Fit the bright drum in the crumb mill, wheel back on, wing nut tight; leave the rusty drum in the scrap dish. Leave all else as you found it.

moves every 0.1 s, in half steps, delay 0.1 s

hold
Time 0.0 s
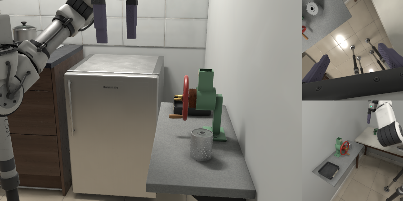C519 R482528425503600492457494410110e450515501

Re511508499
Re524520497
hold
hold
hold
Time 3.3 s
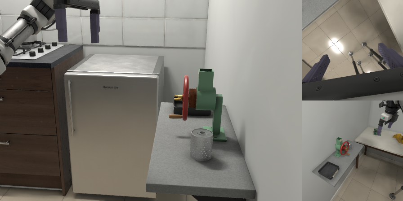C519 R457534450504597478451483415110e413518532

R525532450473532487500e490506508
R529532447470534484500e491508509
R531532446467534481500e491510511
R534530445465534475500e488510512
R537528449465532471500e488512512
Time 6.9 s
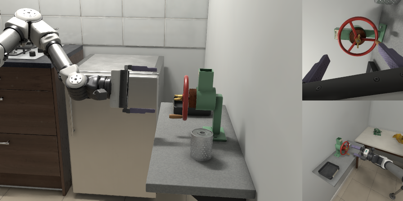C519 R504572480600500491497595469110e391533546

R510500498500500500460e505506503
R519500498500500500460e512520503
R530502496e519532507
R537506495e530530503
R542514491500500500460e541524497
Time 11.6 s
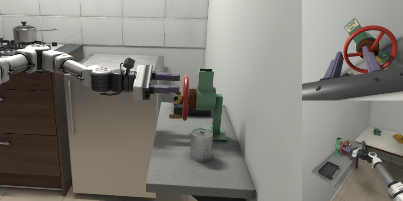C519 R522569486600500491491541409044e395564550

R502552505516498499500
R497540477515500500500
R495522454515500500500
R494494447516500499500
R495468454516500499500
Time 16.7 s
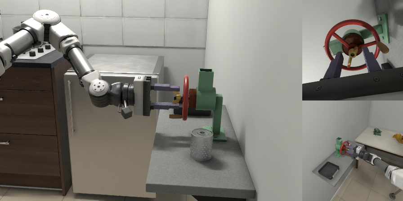C519 R521577477600500491500600508044e409534541

R500500500500500500467
hold
R500500500494500499500
R500500500465500504500
R498500499433500507500
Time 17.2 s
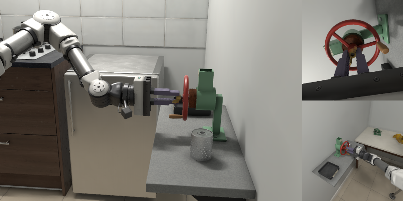C519 R521577477600500491501600506016e409535542

R498500499418500506500
R498500499415500507500
R496500498417500508500e477608516
R496500498422500506500
R494500499452500504500
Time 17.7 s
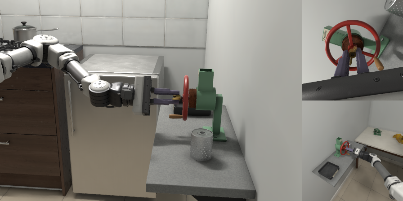C519 R521577478600500491494579439016e403559548

R491500500484500501500
R487500500
R482500501
R479500502
R482500501
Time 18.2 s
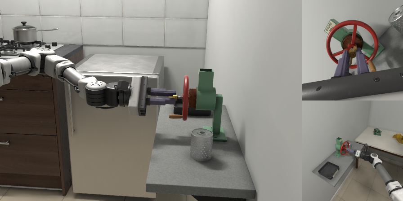C519 R519577478600500491493564423016e399567549

R491500500
R497500501
hold
hold
R502506492496496509500
R501510478493492519500
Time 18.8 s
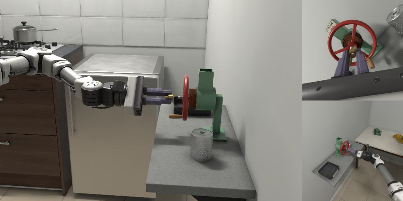C519 R516577478600500491493564423016e397567550

R500514467494490528500
R500518462491490533500
R500518462490488535500
R498518462492486536500
R497518459492488536500
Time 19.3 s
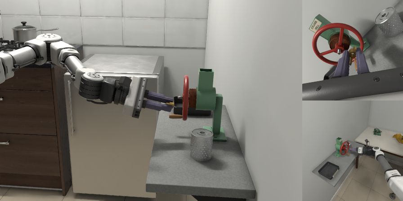C519 R516581470597525499485555418016e410552545

R497518459490488535500
R496518461490486535500
R495518458490488535500
R495518458490488535500
R494518460490488535500
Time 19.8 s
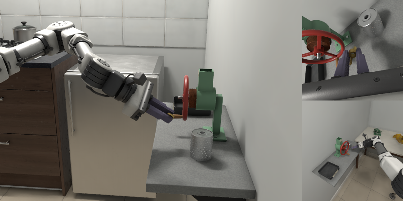C519 R515586458583556506479542412016e425541534

R495516458490488535500
R493516457490488535500
R493516457490488535500
R493516457490488535500
R493516457492488536500
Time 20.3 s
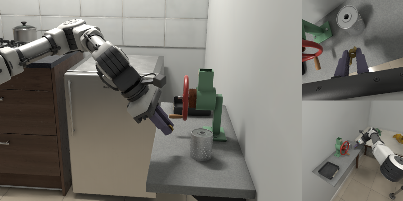C519 R513590447559581508478526406016e438539523

R491514456493488534500
R491512456491486533500
R491512458490486535500
R491514456490488535500
R493514457491488533500
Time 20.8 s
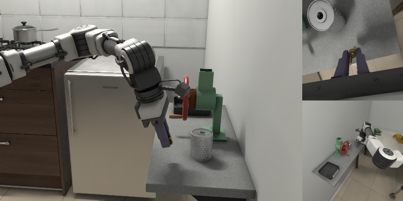C519 R511594435527596506483511402016e450543510

R493516462492490532500
R493520466493490525500
R495530478495494515500e514518478
R498538490498496508500e505516494
R499532497498498504500e503514499
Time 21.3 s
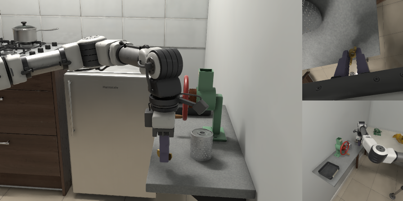C519 R509600425501600501491501400016e457549499

R501524498
R500514500
R500508500
R500508500
hold
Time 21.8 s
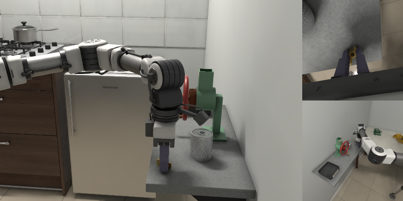C519 R509605425500600500491500400015e457551499

hold
R500504500
R500502500500500500513
R500500500
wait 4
R500498500
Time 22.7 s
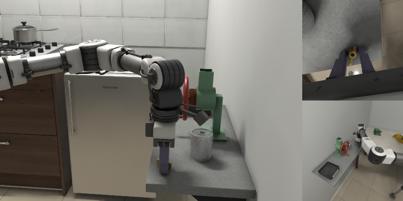C519 R509605425500600500491500400028e457551499

R500488500
R500476500
R501464507500500496500
R502458514499500488500
R504464526499500478500e475474539
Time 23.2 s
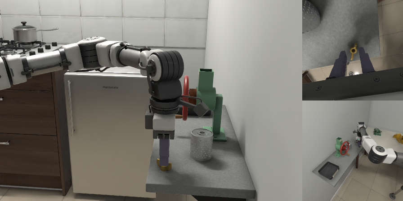C519 R509599426502600500491500400028e457549499

R506476536498500471500e466476555
R508484541496500465500
R507486543497500463500
R507486543497500463500
R507486543496500465500
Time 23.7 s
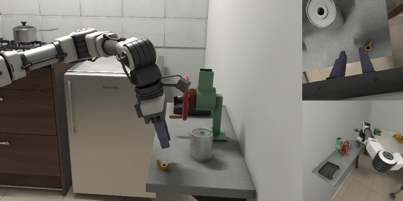C519 R510593436532595497492500400028e448545514

R504486544496500465500
R505484542497500463500e446498555
R505482542497500463500e446500550
R504482544499500464500e446512550
R504484544496500465500
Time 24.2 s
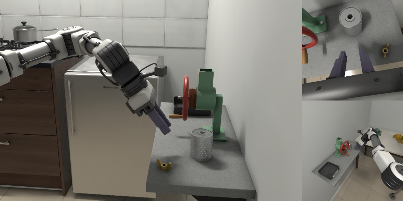C519 R512588448563578495492500400028e434545529

R505486542496502465500
R505488542497500463500
R502490543497500463500
R502492543497500463500
R502494545497500463500
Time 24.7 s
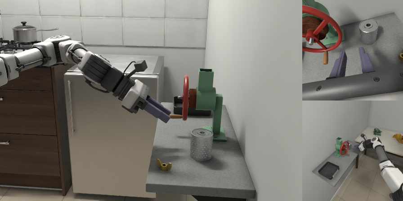C519 R513585460585552492491500400028e419555541

R502496543497500463500
R502498543497500463500
R501500542497500463500
R500502544497500463500
R501506542497500463500
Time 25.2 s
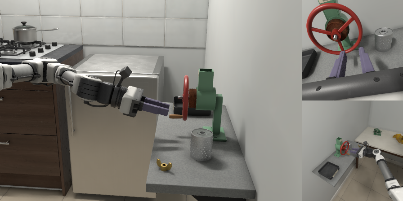C519 R513584471598520491491500400028e402575547

R503506537497500468500
R512504521498500479500
R521502507500500491500
R517502501
hold
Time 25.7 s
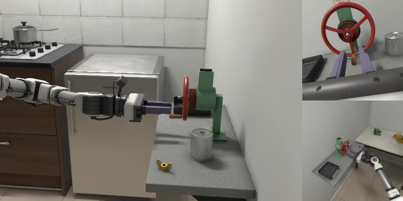C519 R516585478600500491491500400028e392595545

hold
hold
R513498501
R526498501
R533500500
R536500499
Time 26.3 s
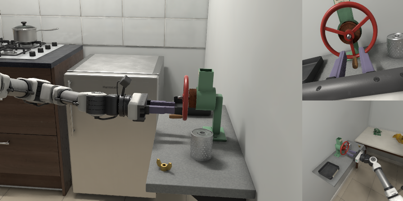C519 R519585478600500491491500400028e395595544

R530498496
R523500497
R516500499
R512500499
hold
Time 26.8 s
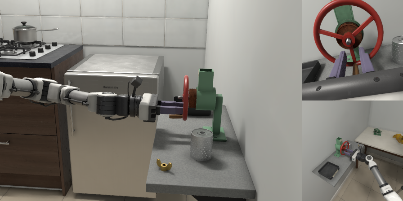C519 R527585477600500491491500400028e401594543

hold
R500500500500500500471
hold
hold
hold
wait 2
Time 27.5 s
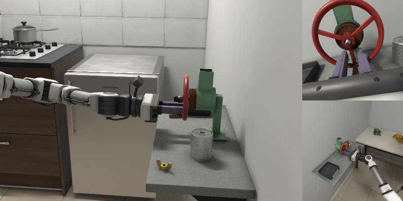C519 R527585477600500491491500400014e402594542

hold
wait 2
R493500501
R487500500
R479500502
R472500503
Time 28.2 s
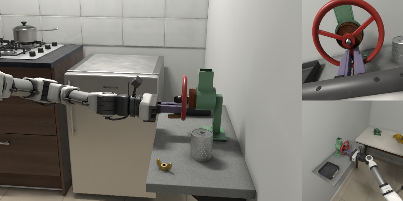C519 R526585478600500491491500400007e401594543

R466500502
R461498504
R461500508499498506500
R462502511498498514500
R466506517497496525500
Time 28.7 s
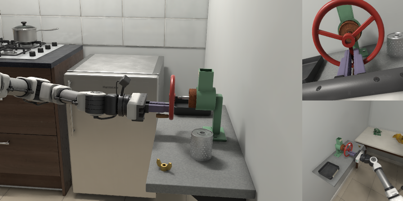C519 R517585479600502492492499400007e393593545

R469510525498494532500e487412525
R469510525497494536500
R469508525496492538500
R472508522498492539500
R475510521498494539500
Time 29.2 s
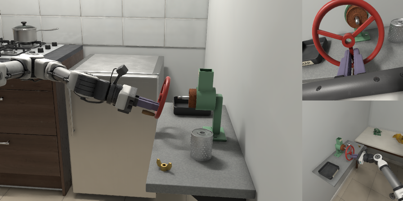C519 R507588485595531496498495400007e388569551

R479510521496494538500
R483508518496494538500
R487508514496494538500e514420484
R490508513498492539500e522432481
R492508512498492539500e527440479
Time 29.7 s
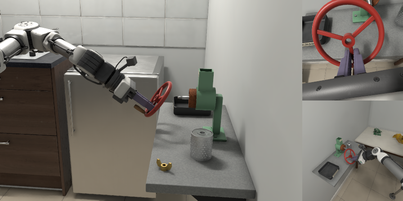C519 R502590490578563500506493400007e389543549

R496506509496494538500e534456478
R501504507496494538500e543494489
R505506504496492538500e553510489
R508508502496492538500
R511504501499494537500
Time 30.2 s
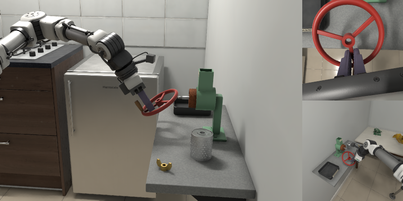C519 R502592492550587502515493401007e400535545

R513502500499494537500
R513502500496494538500
R513502500496494538500
R512504499498494534500e561496464
R509516500498494528500
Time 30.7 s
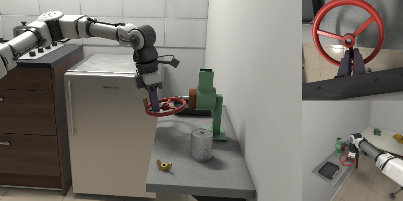C519 R505593492515599500523497403007e418534537

R506526501500496520500
R504532500
R500530500
R500516500
hold
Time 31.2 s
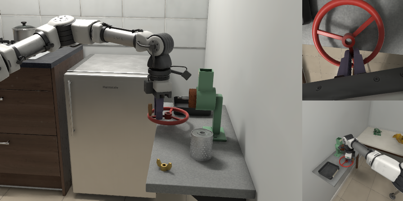C519 R506600491500600500526500403007e426538533

R500498500500500500500
hold
R500500500
R500504500
R500510500
R500514500
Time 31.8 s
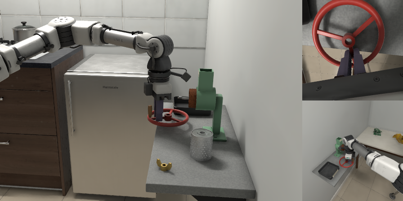C519 R506601492500600500526500403007e426538533

R500516500
R500514500
R500510500500500500521
Re501494498
hold
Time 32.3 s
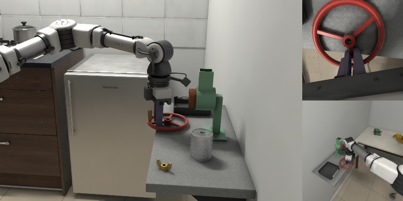C519 R506605492500600500526500403007e427540533

hold
hold
hold
R500498500
R500488500
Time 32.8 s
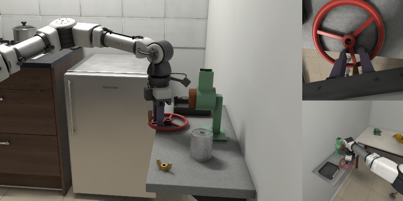C519 R506605492500600500526500403028e427539533

R500472500
R500446500501500498500
R501428498500502496500e489466495
R504436495501504487500
R507456494503506479540e474490512
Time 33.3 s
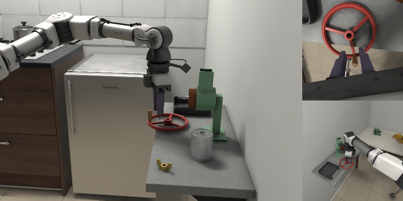C519 R507592491503600500525499403028e425535532

R509474491502510472540
R509484489502512468540
R509486489502512466540
R511486490503512464529
R510486487503512464500e462502520
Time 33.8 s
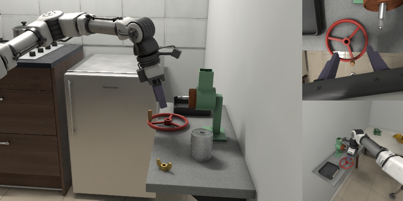C519 R509586489531595501514496401068e417534537

R510486487502512466500e463502518
R513484486502512466500
R518482484502512466500
R523478480502512466500
R526476477503512464500
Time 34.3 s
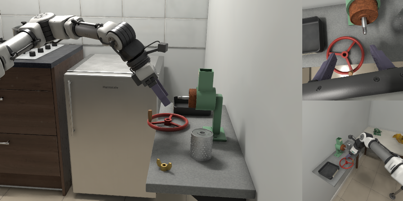C519 R513581485560580498502497400076e408536542

R531474475503512464500
R534472474502510468500
R528478478500508476500e506512501
R518486484501506483500
R508492493
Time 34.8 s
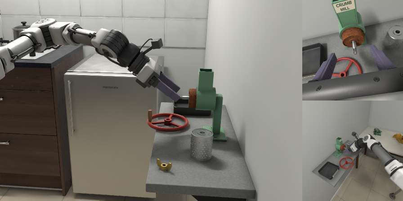C519 R521575479580560493492499400076e407541544

R503498499
R502500501500500500500
hold
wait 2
R512506499
R525512498
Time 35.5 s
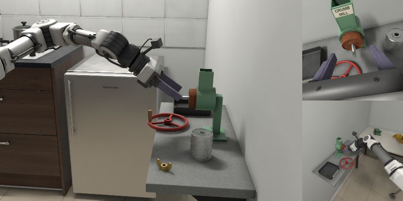C519 R522574478581558493491500400076e408541544

R533514495
R533512495
R527510495
R521510497
R514506498
